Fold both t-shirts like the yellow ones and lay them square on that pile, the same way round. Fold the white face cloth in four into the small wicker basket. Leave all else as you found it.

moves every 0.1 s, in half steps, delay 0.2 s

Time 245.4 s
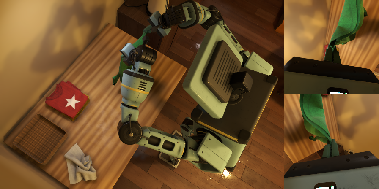C568 R529739429445581520432443546003e614734454 L502739390461581544568558454003e512732300

hold
hold
hold
hold
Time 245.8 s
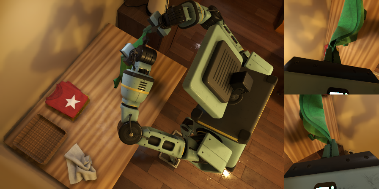C568 R529739429445581520432443546003e614734454 L502739390461581544568558454003e512732300

hold
hold
hold
hold
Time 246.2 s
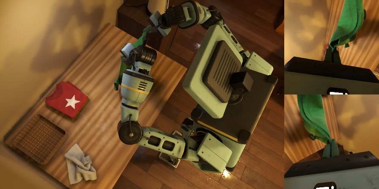C568 R529739429445581520432443546003e614734454 L502739390461581544568558454003e512732300

hold
hold
hold
hold
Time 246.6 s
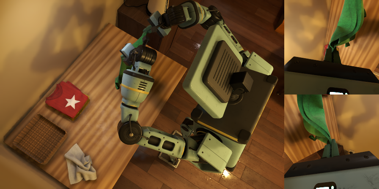C568 R529739429445581520432443546003e614734454 L502739390461581544568558454003e512732300

hold
hold
hold
hold
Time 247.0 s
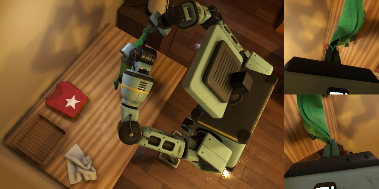C568 R529739429445581520432443546003e614734454 L502739390461581544568558454003e512732300

hold
hold
hold
hold
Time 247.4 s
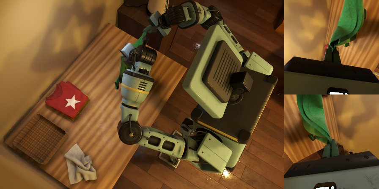C568 R529739429445581520432443546003e614734454 L502739390461581544568558454003e512732300

hold
hold
hold
hold
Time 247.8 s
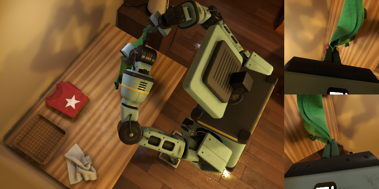C568 R529739429445581520432443546003e614734454 L502739390461581544568558454003e512732300

hold
hold
hold
hold
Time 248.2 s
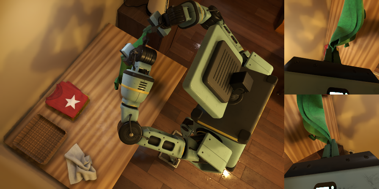C568 R529739429445581520432443546003e614734454 L502739390461581544568558454003e512732300

hold
hold
hold
hold
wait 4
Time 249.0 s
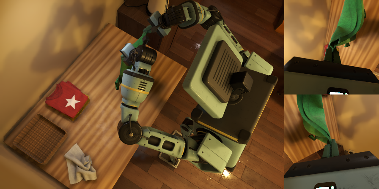C568 R529739429445581520432443546003e614734454 L502739390461581544568558454003e512732300

hold
hold
hold
hold
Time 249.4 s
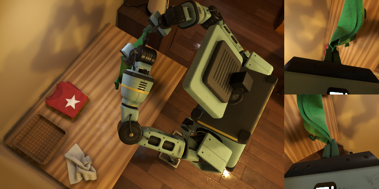C568 R529739429445581520432443546003e614734454 L502739390461581544568558454003e512732300

hold
hold
hold
hold
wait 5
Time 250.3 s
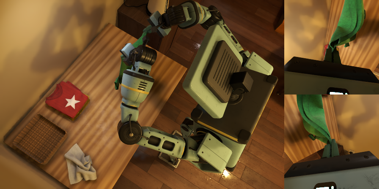C568 R529739429445581520432443546003e614734454 L502739390461581544568558454003e512732300

hold
hold
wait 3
R502500502502500500500 L499502496498498500500
R505502507502500498500 L495502493
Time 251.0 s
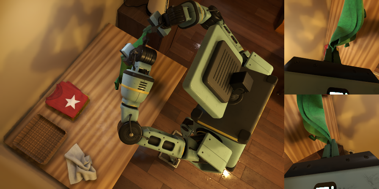C568 R529739429445581520432443546003e614734454 L502739390461581544568558454003e512732300

R506502509503502496500 L494502491498498500500
R508502512 L494502489496498499500
R510502514501502496500 L492504486496498501500
R511504518501502496500 L490504486496498501500
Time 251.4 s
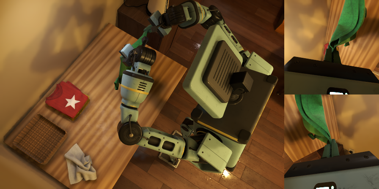C568 R530739430447582522431443546003e615734454 L501739388460582542568557454003e512732300

R511504518503504494500 L490504486494496499500
R511506516503504494500 L490504486494496499500
R511504516503502496500 L490504486494498501500
R511504516503502496500 L490504486496498501500
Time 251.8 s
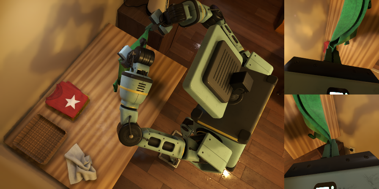C568 R532740434450583524431445546003e616734455 L499740385459583538569555454003e511732298

R511504514501502496500 L492504486496498499500
R510502514501502496500 L492504486496498499500
R506502511503502496500 L494504491496498499500
R504502509 L495502493
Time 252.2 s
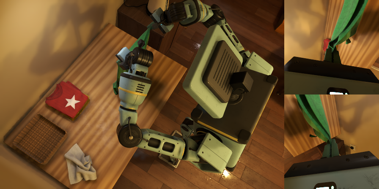C568 R534741437453584525430446547003e618734456 L497741382458584535570554453003e511732297

L497500495498498500500
hold
hold
hold
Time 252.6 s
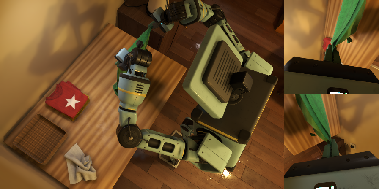C568 R535742439454585527430447547003e619734457 L496741381458585533571553453003e511732297

hold
hold
hold
hold
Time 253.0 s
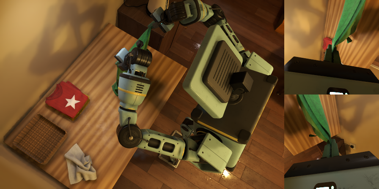C568 R535742439454585527430447547003e619734457 L496741381458585532571553453003e511732297

B496500500
B487499500
R504498499 B475497500
B464496500
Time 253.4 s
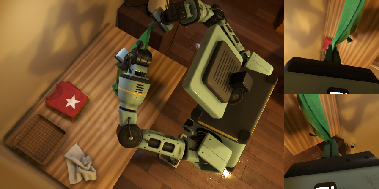C568 R536742438454585527429447547003e619734457 L496742381458585532571553453003e512732296

B455495500
B447494500
B441493501
B436492501
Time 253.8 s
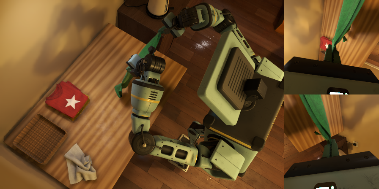C568 R551742431454585527430447547003e632734450 L511741373458585533571553453003e524732290

B434492500
R504498499500500500500 B434493500
B436493500
B440493500
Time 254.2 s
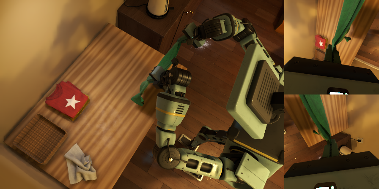C568 R576741418454585527430447547003e656734438 L537741360458585533571553453003e549732277

B445494500
R498500502 B452495500
B461495500
B471496500
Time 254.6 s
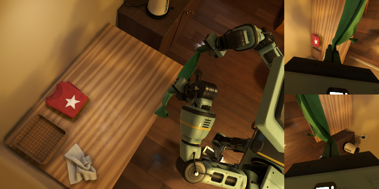C568 R599741406454585527430447547003e680734425 L560741348458585532571553453003e572732265

B482498500
hold
hold
hold
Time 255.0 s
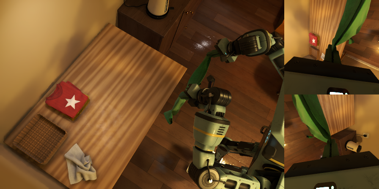C568 R609741400454585527430447547003e692734419 L570741342458585533570553453003e584732259

hold
hold
hold
hold
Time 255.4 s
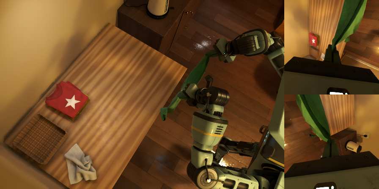C568 R608742401454585526429447547003e691734419 L569742343458585532571553453003e584732259

hold
hold
R500502500
R500512500e494518501 L500510500e495518507
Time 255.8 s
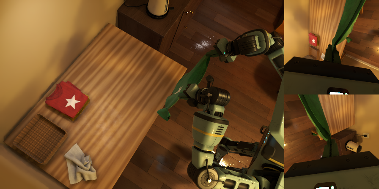C568 R608742401454585527429447547003e692734419 L569741343458585532571553453003e584732259

R498526502500500498500e485540503 L498528502498500498500e490542512
R496540501498500498500e479556504 L495542503e486560518
R496544501e479562504 L498544502e484566517
R500548500e482566507 L500548500e485570513
